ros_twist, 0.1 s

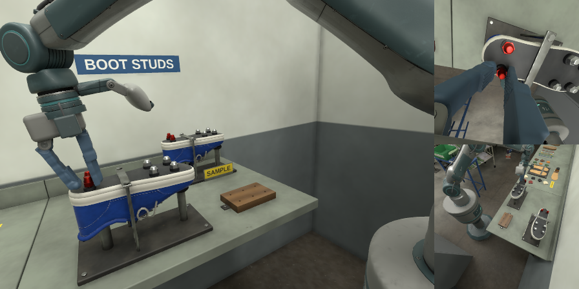R 577 343 191, -3 -14 -99, -20 -97 14, 21. Camera 88 420 353, 74 -63 -25, -66 -75 -7

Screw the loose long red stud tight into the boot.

twist: {linear: {x: -0.002, y: 0.003, z: -0.006}, angular: {x: 0.03, y: 0.03, z: 0.00}}
gripper: {position: 0.021}
